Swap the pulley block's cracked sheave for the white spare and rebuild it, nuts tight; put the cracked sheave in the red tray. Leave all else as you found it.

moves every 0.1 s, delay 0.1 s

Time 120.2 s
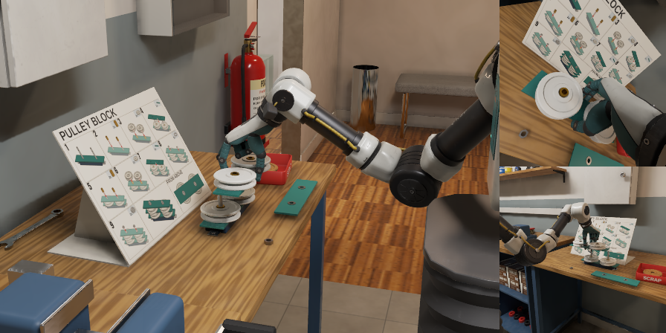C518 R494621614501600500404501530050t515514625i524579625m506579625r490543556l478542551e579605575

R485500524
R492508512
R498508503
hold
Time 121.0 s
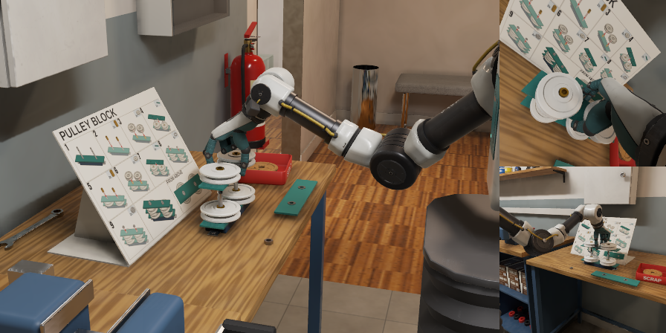C518 R488623623500600500405500530050t515514625i524579625m506579625r490543556l478542551e575601576

hold
R501500498500499500500
R501504498499499500500
R501505498
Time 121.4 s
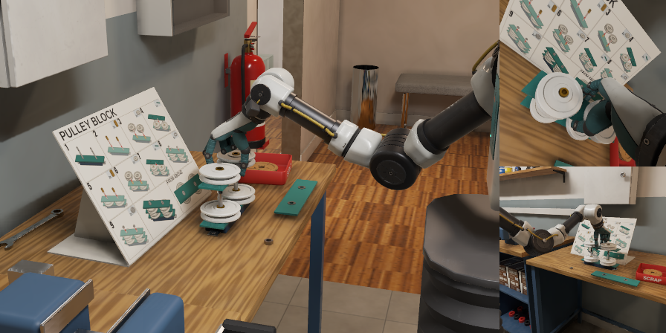C518 R488624623500600500404500529050t515514625i524579625m506579625r490543556l478542551e575602576

R500503498
hold
hold
hold
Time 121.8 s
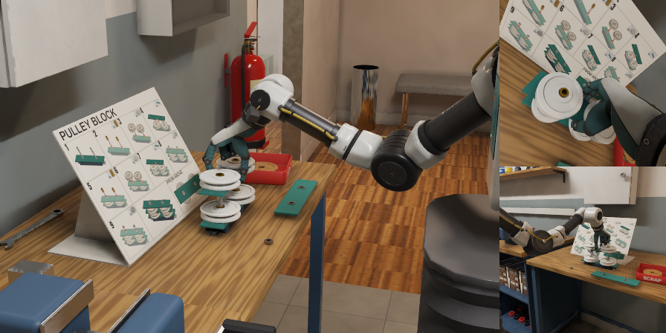C518 R488627623501600499404501529050t515514625i524579625m506579625r490543556l478542551e575602576

hold
hold
R501501499
R501508499
R501512498
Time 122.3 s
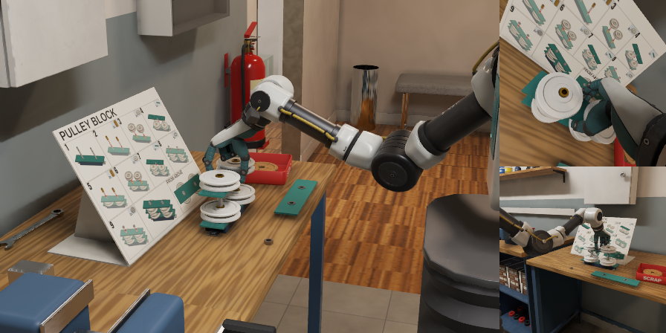C518 R488629623500600499404501529050t515514625i524579625m506579625r490543556l478542551e576602576

R501512498
R501512499
R502517498t503536490i498483497m500483496
R502519499
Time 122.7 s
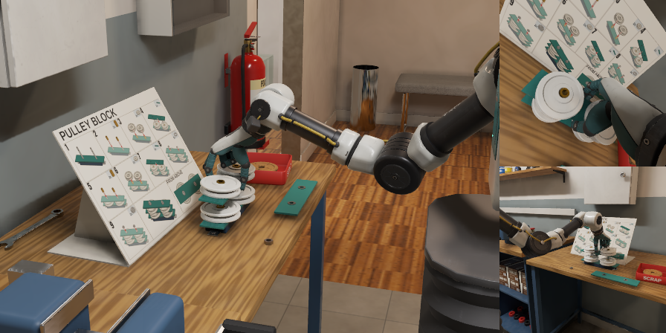C518 R489635623501600499404501529043t515517624i524576625m506573624r490543556l478542551e576604574

R500509499i498485497m500490498
hold
hold
R500498499
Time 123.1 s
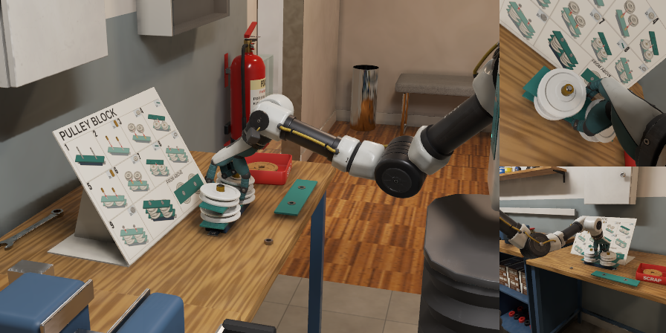C518 R489638623501600500404501529043t515517624i523576625m507573625r490543555l478542551e576604574

hold
hold
R501496499500500500500
hold
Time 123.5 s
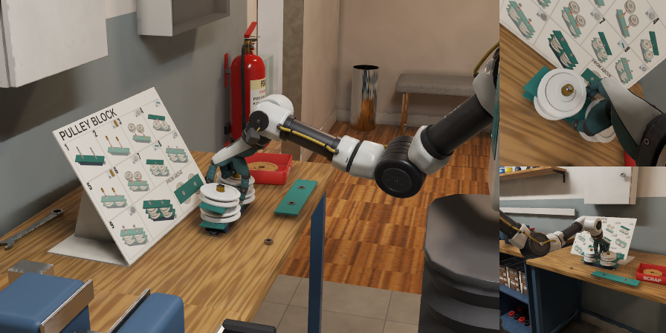C518 R489638623502600500404501529043t516517624i523576625m507573625r490543555l478542551e576604574

hold
hold
R501495499500500500500
hold
hold
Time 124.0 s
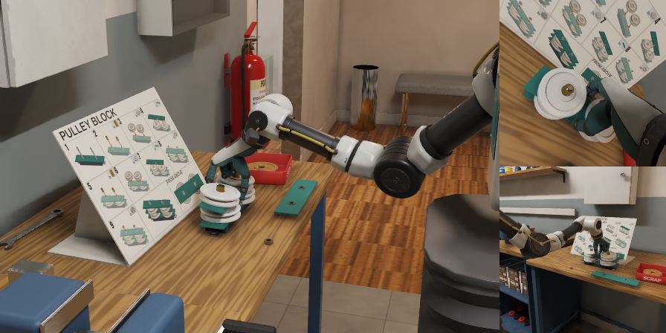C518 R489638623503600501404503529043t516517624i523576625m507573625r490543556l478542551e576604573

hold
R501498499t501523495i499489498m499493498
Rt500507499i500497500m500498500
Rt500499500i500501500m500501500
Rt500497500i500503500m500503500
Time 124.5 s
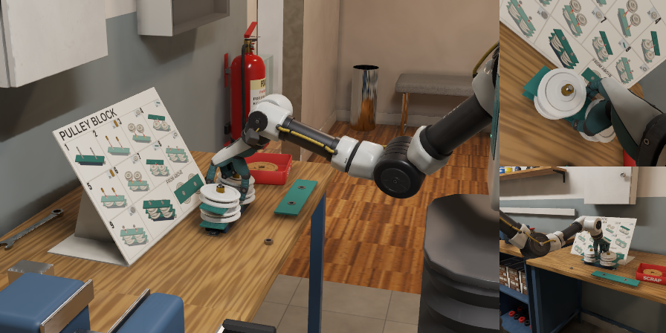C518 R489639623503600501404502529045t515516624i524578625m506575626r490543556l478542551e576604573

Rt500494500i500504500m500505500
Rt500487499i500513500m500514499r500499502l500500503
Rt500489500i500514500m500513499r500498506l501498505
Rt500495500i500507500r500499504l501497504
